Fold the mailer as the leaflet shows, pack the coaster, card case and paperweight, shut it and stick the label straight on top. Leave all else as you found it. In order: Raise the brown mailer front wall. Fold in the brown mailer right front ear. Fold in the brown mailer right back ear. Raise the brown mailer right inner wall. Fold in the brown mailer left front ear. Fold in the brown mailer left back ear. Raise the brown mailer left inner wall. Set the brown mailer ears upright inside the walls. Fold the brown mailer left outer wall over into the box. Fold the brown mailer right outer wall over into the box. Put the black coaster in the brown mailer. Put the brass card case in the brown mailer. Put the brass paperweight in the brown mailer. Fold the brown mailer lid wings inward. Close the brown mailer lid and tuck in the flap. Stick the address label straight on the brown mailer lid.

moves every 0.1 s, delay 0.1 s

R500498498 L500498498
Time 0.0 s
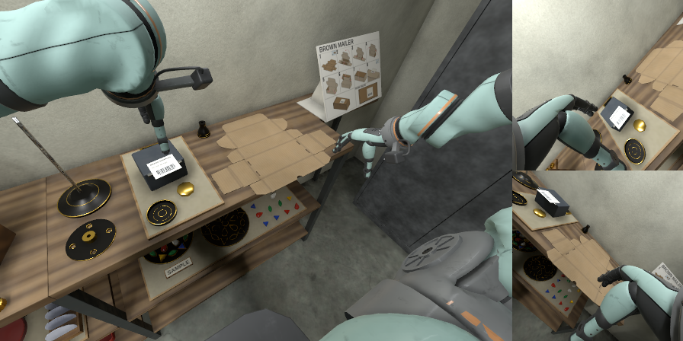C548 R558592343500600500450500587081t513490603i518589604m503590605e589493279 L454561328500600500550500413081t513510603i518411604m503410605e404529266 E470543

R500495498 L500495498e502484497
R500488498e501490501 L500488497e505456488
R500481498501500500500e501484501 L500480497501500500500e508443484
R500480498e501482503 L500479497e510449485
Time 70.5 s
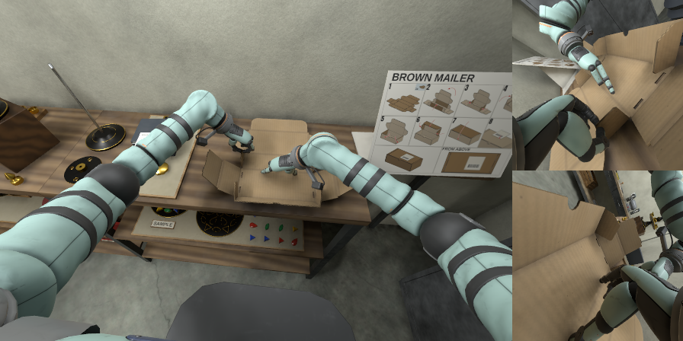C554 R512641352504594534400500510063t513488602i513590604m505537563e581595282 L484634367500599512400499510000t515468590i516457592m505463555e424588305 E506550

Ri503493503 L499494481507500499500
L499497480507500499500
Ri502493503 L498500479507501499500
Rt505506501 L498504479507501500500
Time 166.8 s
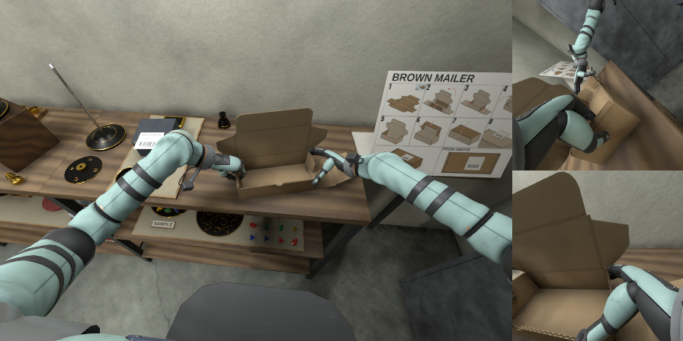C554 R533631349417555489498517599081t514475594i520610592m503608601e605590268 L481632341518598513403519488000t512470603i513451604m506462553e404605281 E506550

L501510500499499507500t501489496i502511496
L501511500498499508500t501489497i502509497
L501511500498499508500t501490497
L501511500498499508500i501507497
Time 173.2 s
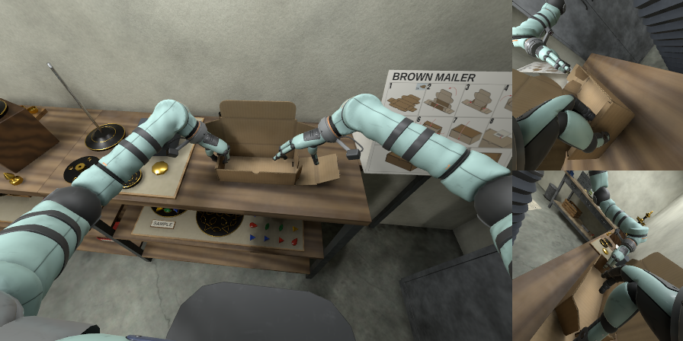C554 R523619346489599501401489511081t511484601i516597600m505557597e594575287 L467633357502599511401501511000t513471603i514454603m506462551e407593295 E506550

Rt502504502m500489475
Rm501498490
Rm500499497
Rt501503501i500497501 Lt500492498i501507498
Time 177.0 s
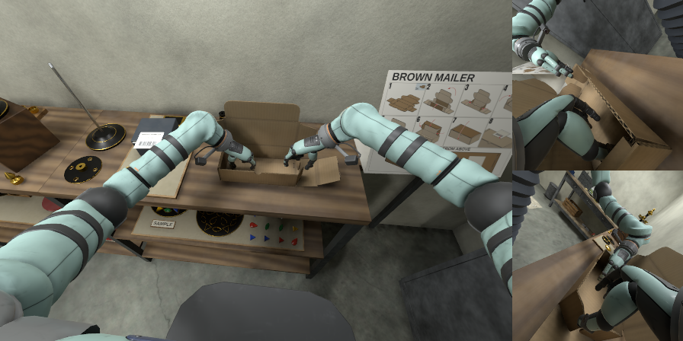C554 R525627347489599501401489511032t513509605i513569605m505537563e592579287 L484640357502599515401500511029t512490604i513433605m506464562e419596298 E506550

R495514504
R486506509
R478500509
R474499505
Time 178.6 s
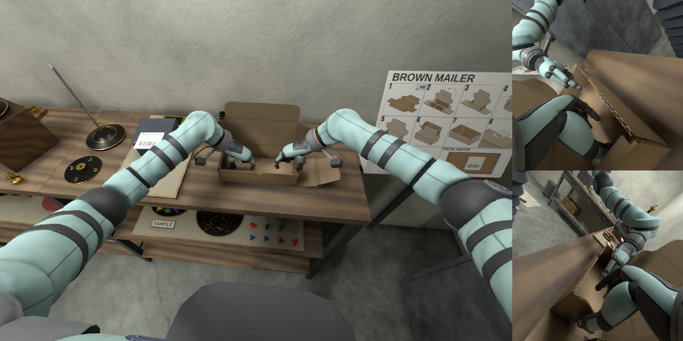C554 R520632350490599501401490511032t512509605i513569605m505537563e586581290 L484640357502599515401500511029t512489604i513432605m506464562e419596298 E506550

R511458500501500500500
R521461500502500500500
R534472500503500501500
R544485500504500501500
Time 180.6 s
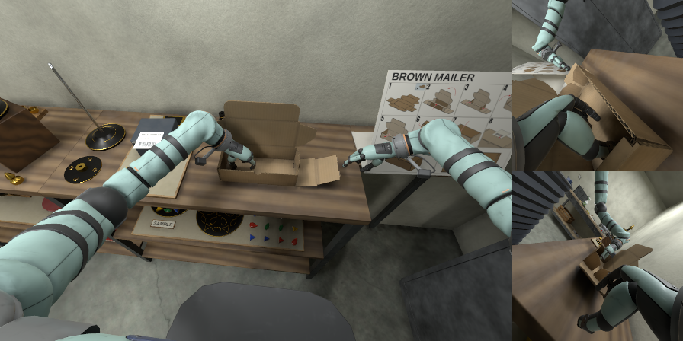C554 R568632349471595513405470508032t512509605i513569605m505537563e604583274 L484640357502599515401500511025t515486604i513433605m506464562e418596298 E506550

R478492502500500501500 Lt500498501
R479481502500500503500i499503500 Lt500499501
R478479503501499505500 Lt499500500
R474481504501499507500e497498504 Lt499501500i500496500
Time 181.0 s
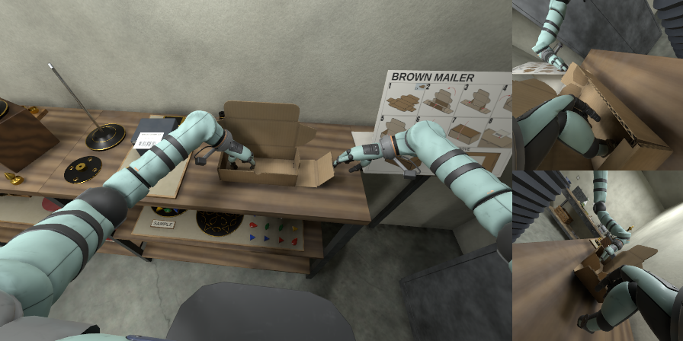C554 R559631350469594513406468507031t512509605i513568605m505537563e603584275 L484640357502599514401500511023t515485604i513434606m506464562e418596298 E506550

R471484504501499510500i500503500 Lt499502500i501495500
R470487504501499513500 Lt499502501
R469492505501499513500 Lt498503501
R468497505501499511500e479518505 Lt498504501i501495501
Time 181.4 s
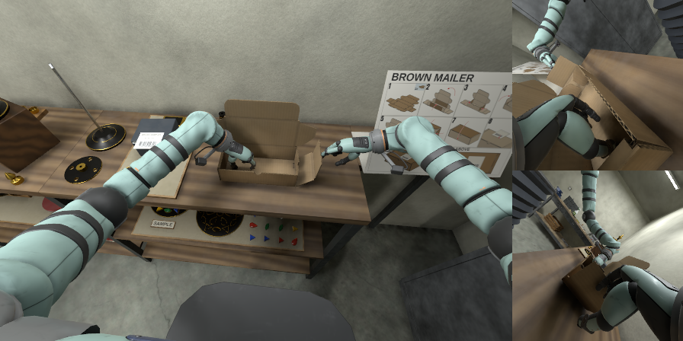C554 R547624351455588514411454505032t512509605i512570605m505537563e600586277 L484640357502599514401500511024t515485604i512433605m506464562e418596298 E506550

R467502504501499508500 Lt498505501
R468506504i501501501 Lt497506501i501494501
R471506503500500499500i501500501
R474506502499501495500 Lt496507500i501493500
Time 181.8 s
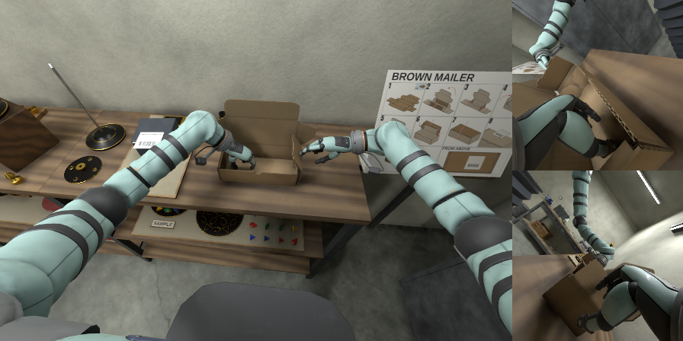C554 R533624353445582514417444503033t512509605i512572605m505537563e591592279 L484640357501599514401500510024t515485605i513434606m506464562e418596298 E506550

R476505501499501489500 Lt496508500
R478504500499501485500 Li501492500
R487502500499501489500 Lt495509500
Ri500499499 Li501491500
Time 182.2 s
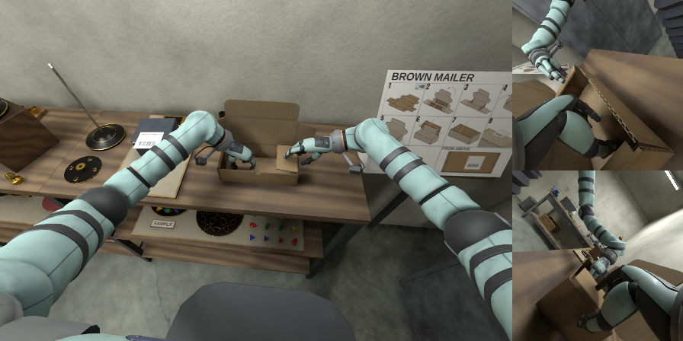C554 R523626353457589514410456505033t512509605i513571606m505537563e589591282 L484640357501599514401500510024t514486604i513434605m506464562e418596298 E506550

R499500500 Lt494510500
Lt494511500
Rt500501500i500499500 Lt494512500
R500501501499501495500t500505500i500494500 Li501492500
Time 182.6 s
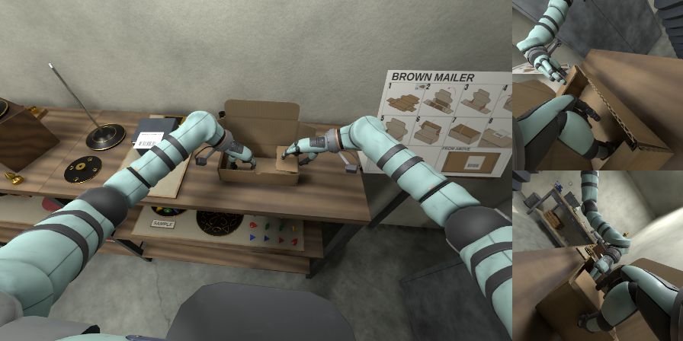C554 R522626353460591514409459506032t512509605i513571605m505537563e589590282 L484640357502599514401500510028t511489604i513433605m506464562e418596298 E506550

R499503501499502489500 Lt500507500i501493501
R498503501499501485500t500505500 Lt503495500i500504500m500500499
R498503501498501484500t500499500i500495500 Lt504487499i501510499m500500498
R499504501498502484500i500495500 Lt504482498i501515498m500500497
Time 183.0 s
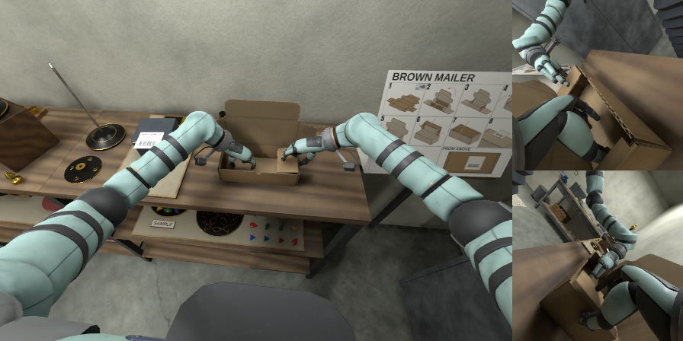C554 R522628353473596513404472508028t512512605i513568605m505537563e590586285 L484640357503599514401501511034t508494604i513432605m506464562e419597298 E506550

R499504502498502484500t501506500i501494500m500500499 Lt505482499m500500497
R498504502498502484500t501508499i501495499m500500498 Li501513499m500500497
R498504501498502484500t501509499i501495499m500500497 Lt504490500i501507500m500500497
R499502501499501489500t500507499i500494499 Lt503496500i501500501
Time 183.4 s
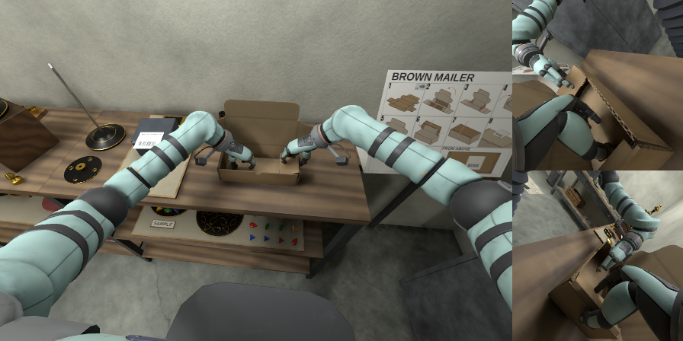C554 R522630353498599510401496511023t513515605i513563605m505537562e588579290 L484640357502599515401500511020t510485604i512440604m506464559e418596298 E506550

R500501501500500495500t500507499i500493499m500500498 Lt503500500i501497501m500500497
R501501500t500508499i500492499 Lt502503501i500496501
R502500500t500509499i500492499m500500498 Lt501505501i500495501m500499500
R502501500t501510498i501492499 Li500494501
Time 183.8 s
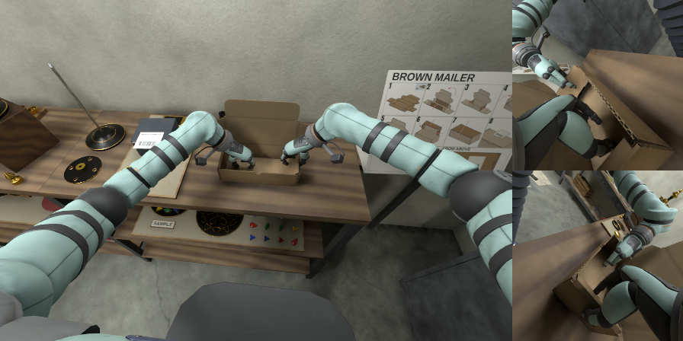C554 R523631353508599510401507512017t513519604i513559604m505537559e586577292 L484640357502599515401500511016t511481603i513441604m506464555e419597298 E506550

R502501500500500499500t501511498i501491499 Lt502506501m500500503
R502501500t501512498i501490498m500500499 Li500493501
R501501500t501512497i501490497 Lm500500503
R501500500499500501500t501512497i501489497m500500499
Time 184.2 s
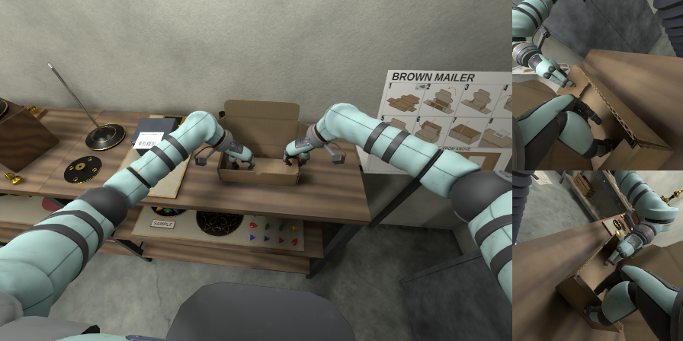C554 R524631353509599510401508512008t513525603i514553604m505537557e587577291 L484640357502599515401500511016t511481603i513441604m506463558e418596298 E506550

R501500500500500504500t501512497i501489497 Lm500500502
R501500500501500506500t501513496i501489496m500501499 Lt502507501
R501500500501499506500t502514495i502488495 Li500493501
R500500501500499506500t502515495i502486495m500500499
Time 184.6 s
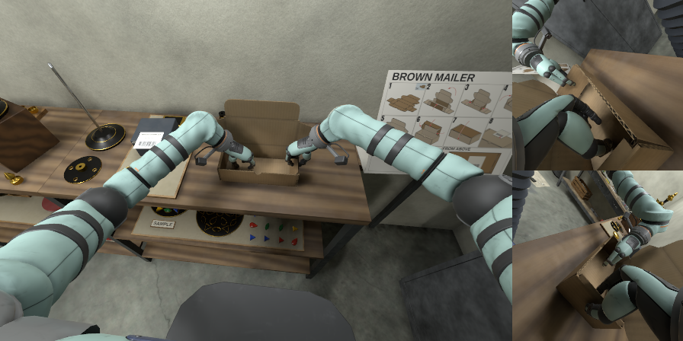C554 R525631353504599510401503512003t513528603i513550604m505537556e588578290 L484640357502599515401500511016t511481603i513441604m506463560e418596298 E506550

R500500501500499506500t502516495i503485494m500500499 Lm500500501
R500500500501499506500t502517494i503484493
R501501500501500505500t502518493i503482492m500500499
R500500500500500505500t502518493i503481492
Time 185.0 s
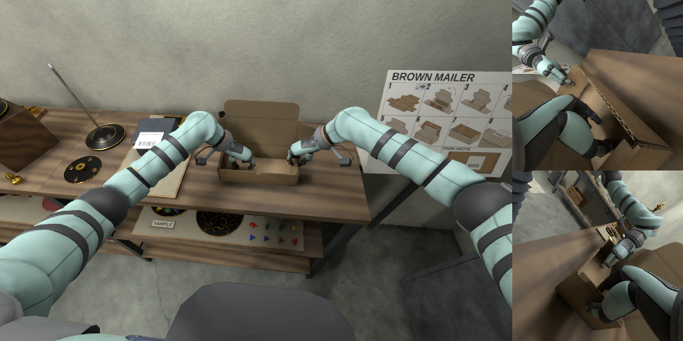C554 R525631353495599511401494510001t513530603i514550604m505537555e589581288 L484640357502599515401500511016t511481603i513441604m506464561e418596298 E506550

R500500500500499506500t503519492i502479490m500500499e502503497
R500501499501499506500
R501501500501499506500t503520491i504478489m500501499
R501500501500499506500
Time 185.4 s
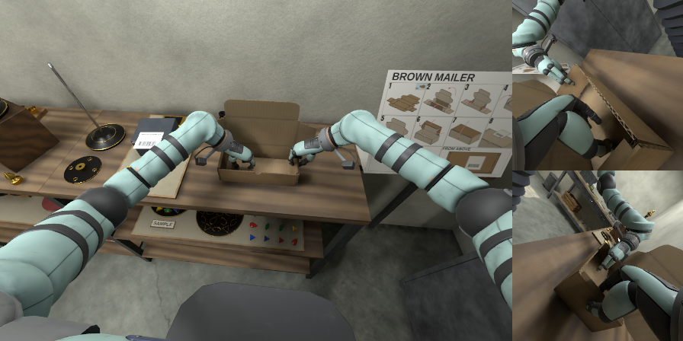C554 R525631353487598512402485510000t513531603i513550604m505537554e591582286 L484640357502599515401500511016t511481603i513441604m506464561e418596298 E506550

R501500500500499506500
R500500500501500504500
hold
hold
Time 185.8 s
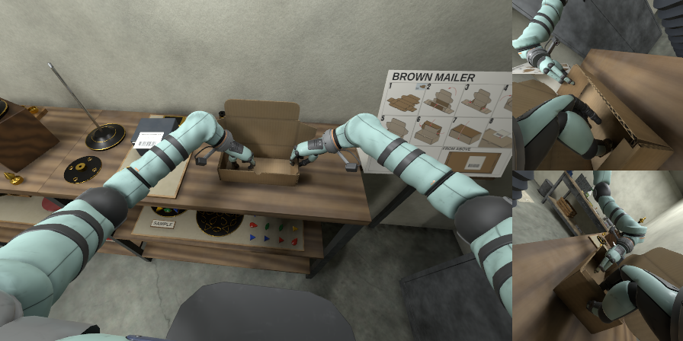C554 R526631352479597512403478509000t513532602i514550605m505538553e591585284 L484640357502599515401500511016t511481603i513441604m506464561e418596298 E506550

R499503500500499499500t503516494i503479490m500500499
R499506500499500498500t503513495i503482492
R499508500499500497500t502511496i502484493
R498510500499500496500t502509498i499485494
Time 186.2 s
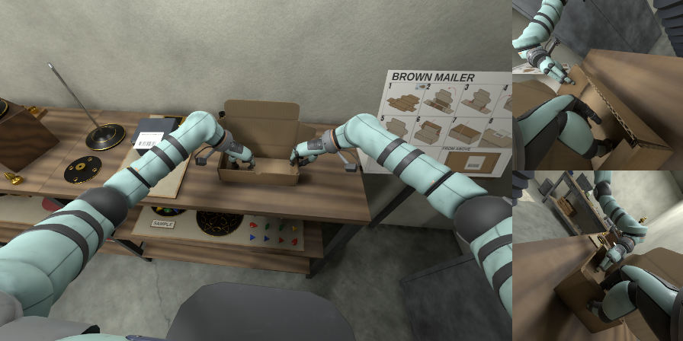C554 R526632353480597512403479509000t513532602i517551605m505538553e591585285 L484640357502599515401500511016t511481603i513441604m506464561e418596298 E506550

R498511499499500494500t501507498
R499512499499500493500t501510497i500488495
R499512500499501492500t501510497i501490496
R499513500499501491500
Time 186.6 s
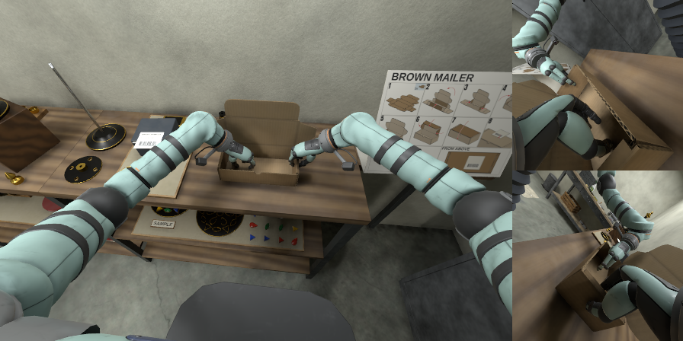C554 R526633353487598512401486510000t513531603i514548604m505539551e590583287 L484640358502599515401500511017t511481603i512439604m506464561e419597298 E506550

R499513500498500492500t501509497
R499513500498500492500i501493498
R500512500
hold
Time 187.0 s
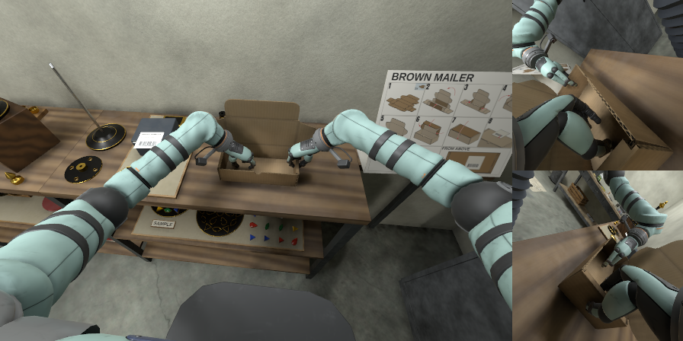C554 R525633353499599511401498511000t512530603i514547603m505538550e588580290 L484640358502599515401500511017t511481603i512439604m506464561e419597298 E506550

hold
hold
hold
R500509500t501505499i501497499m500500502 L498502500
R499507500t500501500i500499500m500500501 L498495500
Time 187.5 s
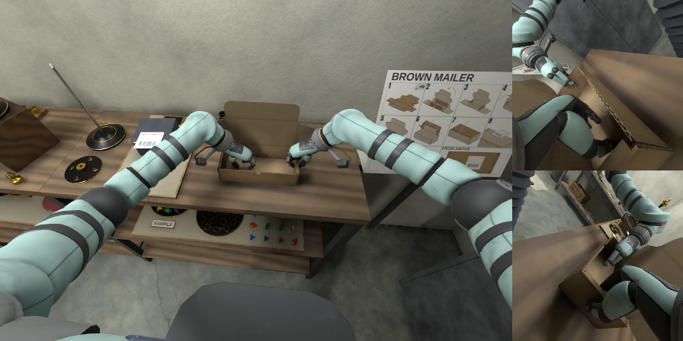C554 R525634353500599511401499511000t512530603i514547603m505538549e588580290 L484640358502599515401500511017t511481603i512439604m506464561e419597298 E506550

R498505500t500499500i500501500 L499489500
R497503500t500499499i500502500m500500501 L500484500i500498500m500500501
R497500499t500499499i500503500 L500483499t500502500i500498500
R497496499t500499499i500504500 L500482498
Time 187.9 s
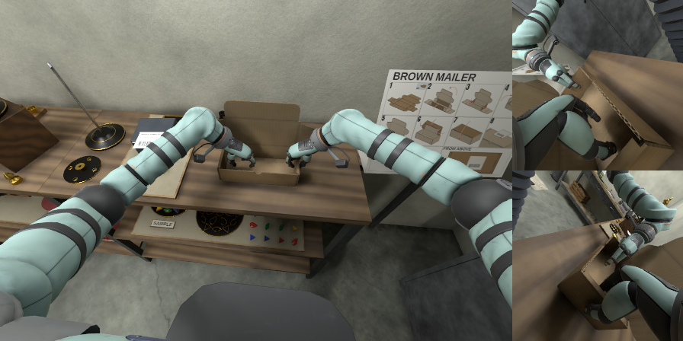C554 R525634352501599510401499511005t512526604i514547603m505538549e588580289 L484636356501599514401500511026t513488604i513434605m506464561e417595298 E506550

R497487499t500492500i499511501m500499506 L497473496
R497476498t500486501i499516502m500498510 L494464493
R502469494i499514501m500499507 L488464488
R510468488499500501500m500500505 L481469483499499499500e479492496
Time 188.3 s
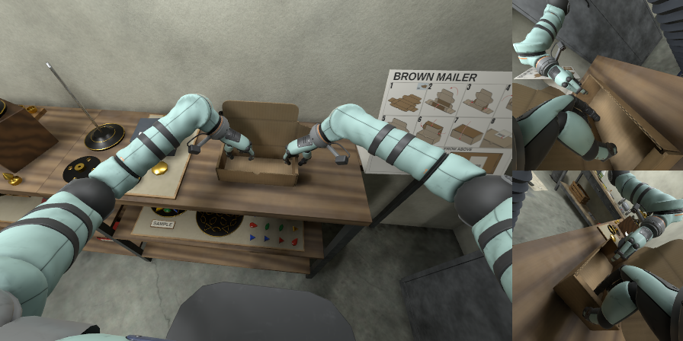C554 R523629352501599510401500511017t512519604i513558605m505537555e589577289 L483625355501599514401500511028t513489604i513433605m506464562e413591299 E506550

R524476478498499502500i500504500m500500504 L474480478497499499500
R535485470498498503500m500500504 L468490475497499500500
R540490467498498503500 L466495473497498501500
R540491467497498503500 L465497472496498501500
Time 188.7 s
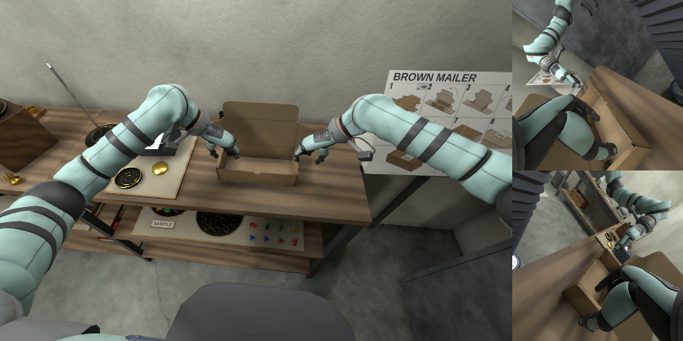C554 R533618343498600509400497510028t512511604i513567605m505536561e602572282 L472616346502599512400501509028t513489604i513433605m506464562e400588294 E506550

R540491467497498503500 L465497473496498500500
R540491467497498503500 L464496473496498500500
R540491466497498503500 L464496473496499500500
R541491466497497503500e524483464 L465497473496499500500e474492471
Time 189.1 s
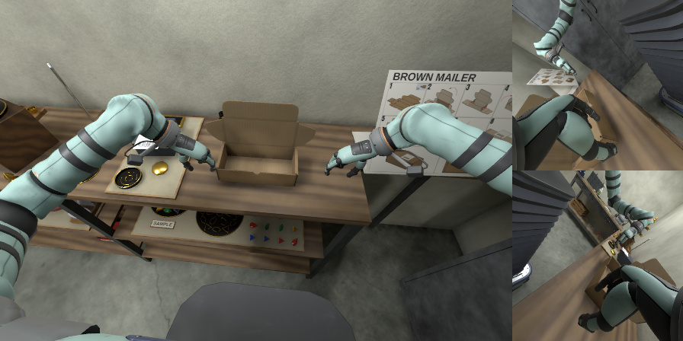C554 R550614329493600506401493507029t512511604i513567605m505536562e616568267 L456614335501600508400500506028t513489604i513433605m506464562e385585283 E506550

R541491467497497503500 L465497473496498500500e475491469
R541491467497498503500 L464496473497498500500e475487467
R540491467498498503500 L464496473497498500500e477484466
R537491469498498503500 L467497474497499501500e481484469
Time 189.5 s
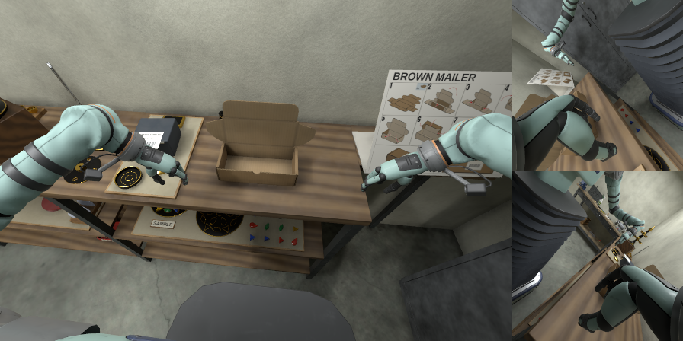C554 R567610315489599502401489504029t512511604i513567605m505536562e626560251 L441613323501600504400501503028t513489604i513433605m506464562e373580269 E506550

R524494480 L479498484
L492499495
L498500500499500500500
hold
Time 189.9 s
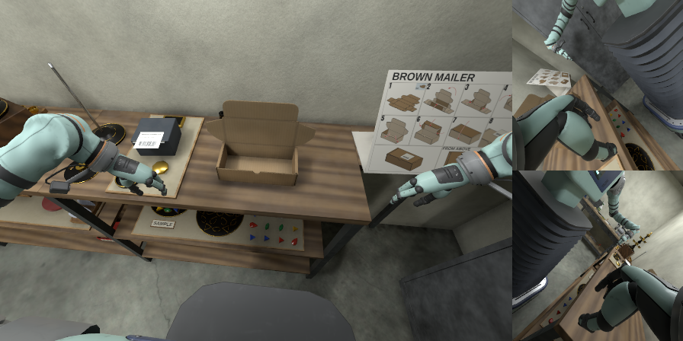C554 R578608307486599501401486503029t512511604i513567605m505536562e629554242 L432612317500600501400500502028t513489604i513433605m506464562e368576261 E506550

hold
hold
R500499496
R500499495 L499498497
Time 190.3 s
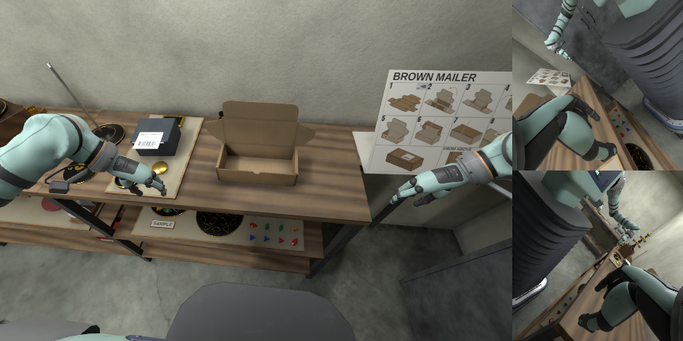C554 R578608307486599500401486503029t512511604i513567605m505536562e629554241 L432612316500600501400500502028t513489604i513433605m506464562e368576260 E506550

hold
L499499499
hold
hold
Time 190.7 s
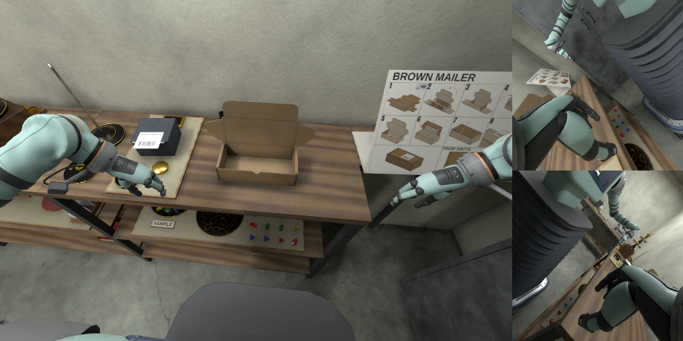C554 R578608306486599500401486503029t512511604i513567605m505536562e629553241 L432612316500600501400500502028t513489604i513433605m506464562e367575260 E506550

hold
Lt500505501i500493500m499499505
Lt500518500i501483498m499492519
Lt500532493i503468491m498462534
Lt500534485i503469488m499434525
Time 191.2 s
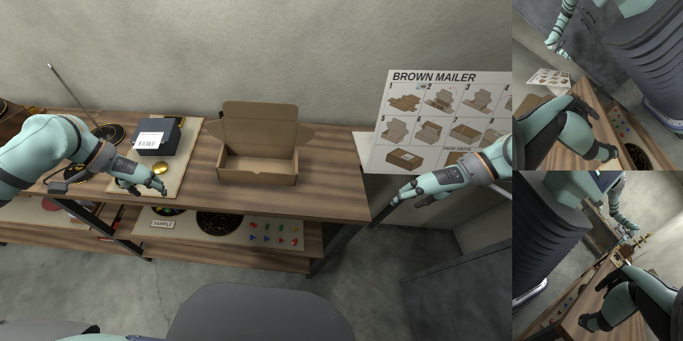C554 R578608306486599500401486503029t512511604i513567605m505536562e629553241 L432612316500600501400500502039t513496605i513425605m504462569e367575260 E506550

Lt500523487i503476488m502436509
Lt499512490i502488492m499460494
Lt500506495i502494495m499485494
Li501498498m499494497
